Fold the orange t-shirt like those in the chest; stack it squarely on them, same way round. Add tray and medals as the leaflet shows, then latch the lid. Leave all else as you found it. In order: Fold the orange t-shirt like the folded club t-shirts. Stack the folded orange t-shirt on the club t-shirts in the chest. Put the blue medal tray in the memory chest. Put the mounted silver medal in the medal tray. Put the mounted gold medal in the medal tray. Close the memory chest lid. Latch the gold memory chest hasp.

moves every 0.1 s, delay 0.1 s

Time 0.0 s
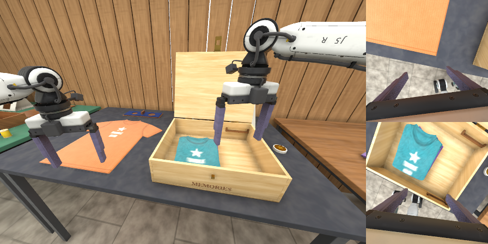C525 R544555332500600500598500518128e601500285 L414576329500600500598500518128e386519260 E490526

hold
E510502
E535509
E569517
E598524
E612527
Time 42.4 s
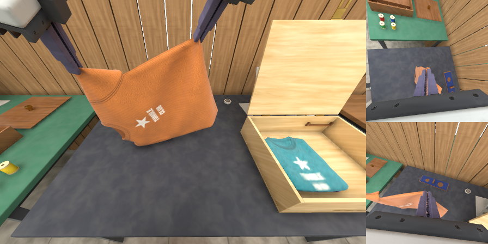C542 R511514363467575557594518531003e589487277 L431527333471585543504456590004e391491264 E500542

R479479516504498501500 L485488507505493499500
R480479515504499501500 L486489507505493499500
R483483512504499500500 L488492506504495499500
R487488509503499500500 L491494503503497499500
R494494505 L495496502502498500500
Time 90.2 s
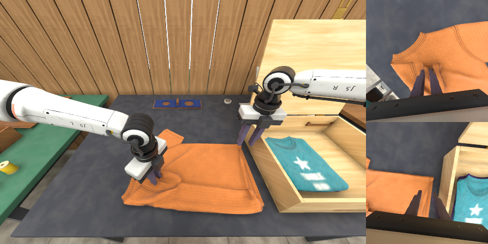C542 R565601330500600500600500495035e616519277 L476618302500600500547500588015e407522294 E500542

R501504508500499500500 L506500516
R501504508500498500500 L507500516
R501504507 L508501515e509499504
R501504507501498500500 L507501515
R501503507 L506500515
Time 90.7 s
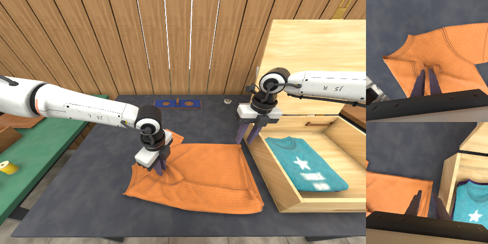C542 R565603334500600500600500498035e614521280 L480618310500600499547501588013e411523296 E500542

R501503506500499500500 L506500512
R500502504 L504500509
R500501502 L502500505
hold
hold
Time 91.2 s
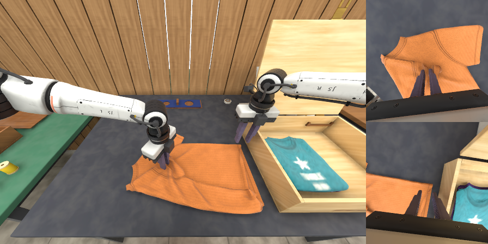C542 R565605337500600500600500500035e613522281 L482618316500600499547501588013e414524297 E500542

R500502501 L501494504501500500503
R501504503 L501488510501501500505
R501507505 L502481517500502500500
R501508506 L501479523500502500509
R500508505 L501483529500502501500
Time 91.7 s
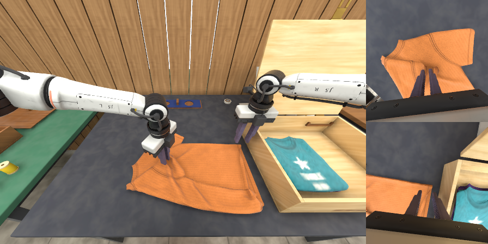C542 R566606338500600500600500500035e612523282 L483613320500600500548500588018e415522297 E500542

R500507504 L500490533501502502505
R501506504 L499495535502502502500
R501505503 L497497536502502503505
R500504502 L496498536502502503500
R500504502 L497499536503502503500
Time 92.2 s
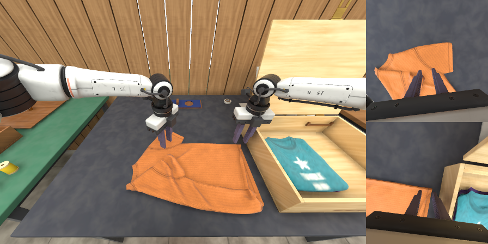C542 R566610340500600500600500500035e611524283 L482608338497600501551500586032e422523299 E500542

R500505502 L496499536503502504500
R500506502 L495501536503502503500
R501507502 L495509533502501502500
R501506501 L495516529
R500505501 L496518521
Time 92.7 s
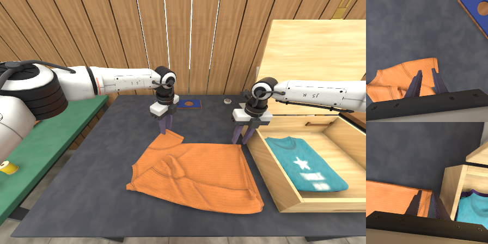C542 R566613341500600500600500500035e610526284 L480609357492600505554501584032e433528302 E500542

R500504501 L498514514
R500502500 L499508507
hold
hold
hold
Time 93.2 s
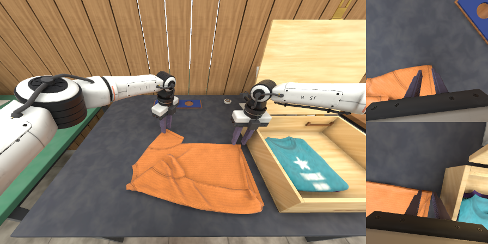C542 R566615342500600500600500500035e610527284 L479615364491599505554500584032e438533303 E500542

L501495494500501499504
L503489486499503498509e487488499
L505484477498504497500e481483497
L507483469497505496513e478483496
L508486465496506496500
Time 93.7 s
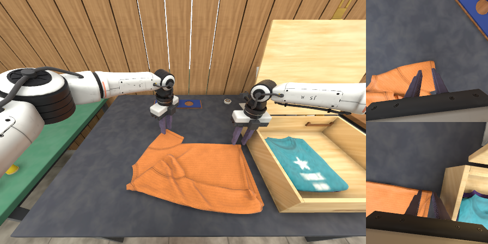C542 R566615342500600500600500500035e610527284 L480611358494600504557500582032e432529302 E500542

L508490463496507496515
L508496463497507497500
L508501463498508498500
L508506463499508500500
L507508465499507500503
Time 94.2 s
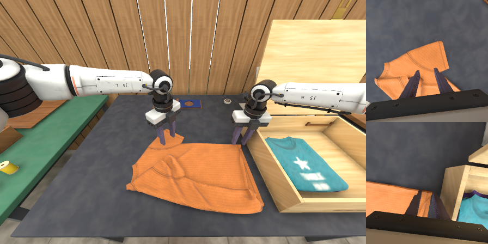C542 R566615342500600500600500500035e610527284 L484607338500600501568499573047e421523300 E500542

L506509472499505500500
L504508480499504500500
L502505489
hold
hold
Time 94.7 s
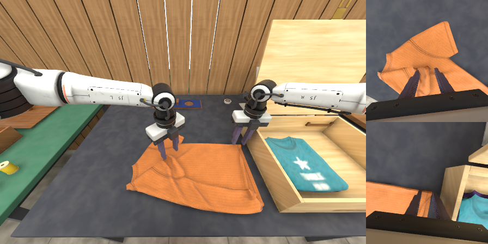C542 R566615342500600500600500500035e610527284 L487611325500600500574500567050e419524299 E500542

L500502501
L501506501
L501510502
L500512503500500500497
L500513502500500500497
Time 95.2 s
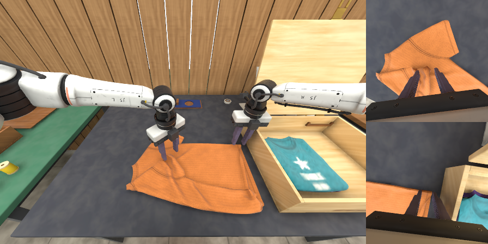C542 R566615342500600500600500500035e610527284 L487613325500600500574500567050e420525299 E500542

L500512502e502503501
L500510502500500500497
L501507502
hold
L500501500
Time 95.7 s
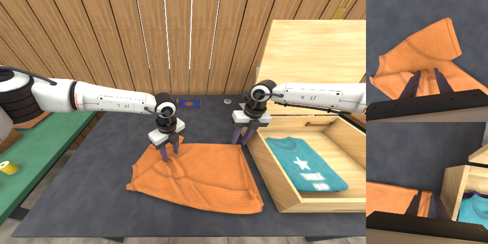C542 R566615342500600500600500500035e610527284 L487619326500600499574500567047e421528300 E500542

L500500500501500500493
hold
L500500500
hold
L500500500500500500492
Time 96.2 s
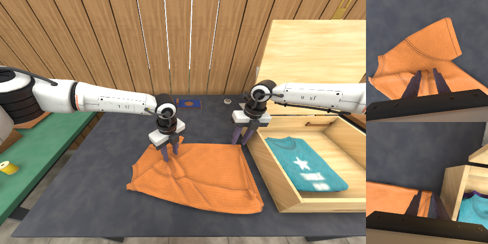C542 R566615342500600500600500500035e610527284 L487619326500600500574500567040e421528300 E500542

hold
hold
hold
L500500500500500500492
hold
hold
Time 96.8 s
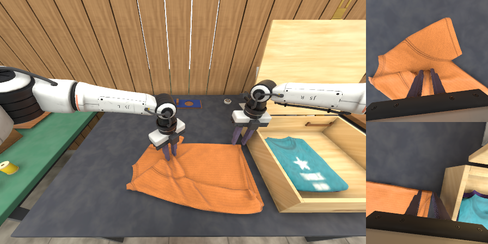C542 R566615342500600500600500500035e610527284 L487619326500600500574500567024e421528300 E500542

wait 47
L500500500500500500490
L500500500500500500490
L500500500500500500490
L500500500500500500492
hold
L500500500500500500509
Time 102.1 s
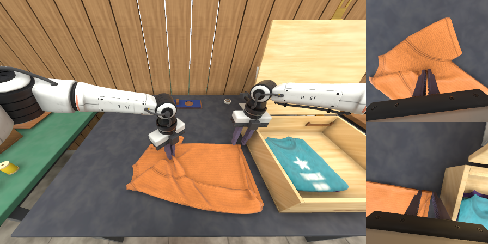C542 R566615342500600500600500500035e610527284 L487619326500600500574500567007e421528300 E500542

hold
hold
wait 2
L500500500500500500492
hold
hold
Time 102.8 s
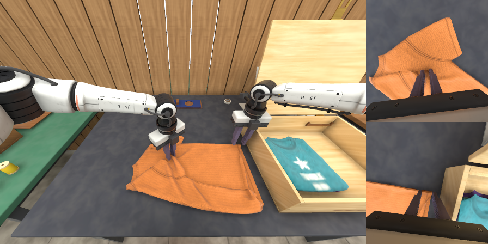C542 R566615342500600500600500500035e610527284 L487619326500600500574500567015e421528300 E500542

hold
L500500500500500500503
hold
L500500500500500500495
hold
hold
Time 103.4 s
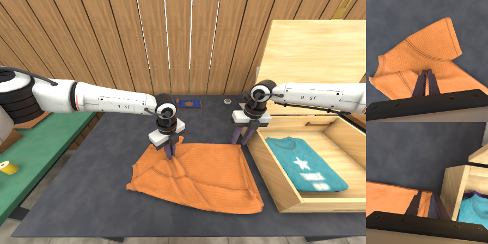C542 R566615342500600500600500500035e610527284 L487619326500600500574500567008e421528300 E500542

hold
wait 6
L499495498
L498489496
L497483493
L496479490
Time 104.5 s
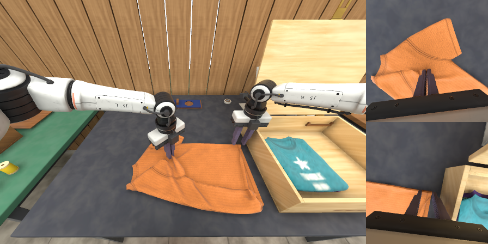C542 R566615342500600500600500500035e610527284 L487617326500600500574500567004e420526300 E500542

L495476487499499500500
L494477485497498500500
L493479485496497500500
L494480484496496500500
L493481481496495501500
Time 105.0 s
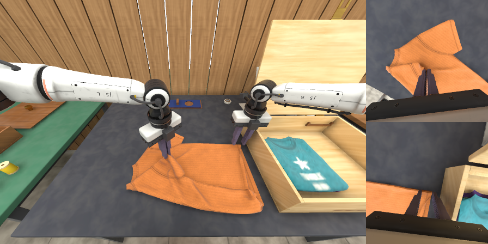C542 R566615342500600500600500500035e610527284 L484605319501600498572501569004e414520297 E500542

L493482481496495501500
L494487485496496500500
L495491489497498500500e496493496
L497496494
hold
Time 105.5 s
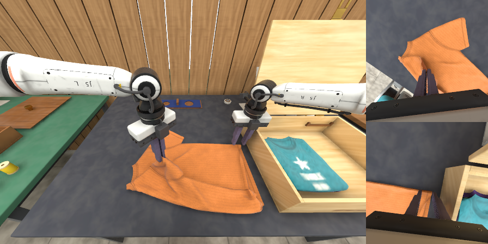C542 R566615342500600500600500500035e610527284 L481596310501600492567506574004e410516293 E500542

L500500499
L500500500
hold
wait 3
L499496497500499501500
L497491493499498501500
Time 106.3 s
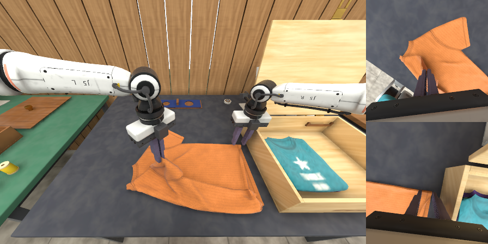C542 R566615342500600500600500500035e610527284 L480596309500600491567506574004e410515293 E500542

L495486489499497500500
L493483485498496500500
L493483483498495501500
L493484481498496501500
L493486480498496501500
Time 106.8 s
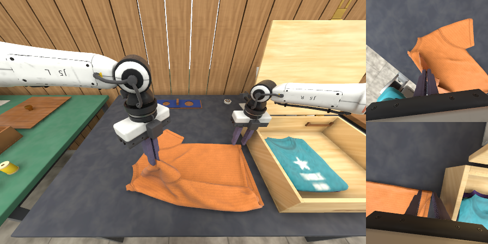C542 R566615342500600500600500500035e610527284 L477588302500599489562508578004e406511290 E500542

L493489479497495501500
L494494477496494501500
L494497475496494501500e492496493
L494499474496493501500e493496493
L495501474494493501500e493498495
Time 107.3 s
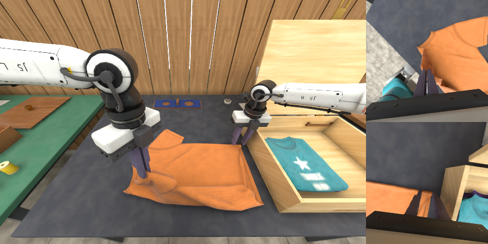C542 R566615342500600500600500500035e610527284 L474584289500599484553513583004e401508286 E500542

L495503474493493501500
L496504475494493502500
L497508476494494502500
L498511478494496501500
L499511483494497500500
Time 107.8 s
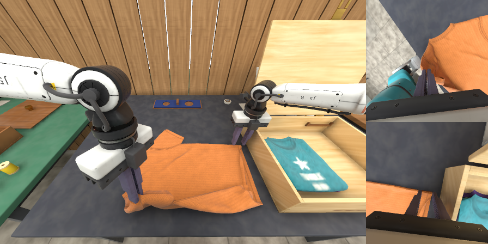C542 R566615342500600500600500500035e610527285 L471587275500596474543524587004e398509284 E500542

L500509489496498500500
L500506495
hold
hold
hold
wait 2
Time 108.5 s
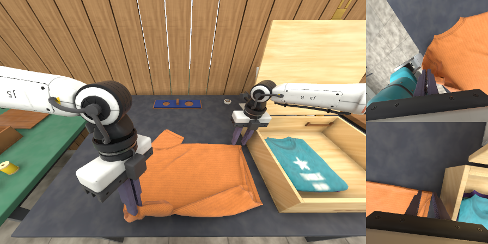C542 R566615342500600500600500500035e610527284 L471590271500595469541528587004e398512285 E500542

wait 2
L501500505501500500500
L502502511502501500500
L503504518503502500500
L503506522504503499500e506499503
L503508524505503499500
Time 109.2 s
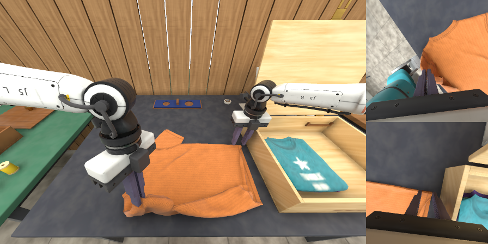C542 R566615342500600500600500500035e610527284 L472591277500596472543525587004e399512286 E500542

L503509524506503499500
L504511523506503499500
L504512522505503500500
L503514520505503500500
L503516519505503499500
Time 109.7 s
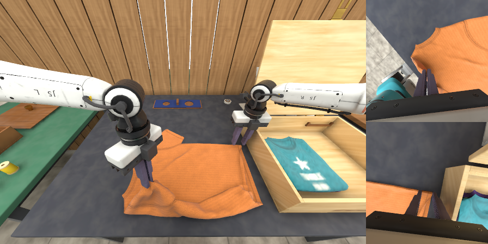C542 R566615342500600500600500500035e610527284 L474597290500598482548516586004e402513289 E500542

L502517517504502499500
L502518516504502499500
L502520515505502500500
L501521514506502500500
L501521512507502499500e504504503
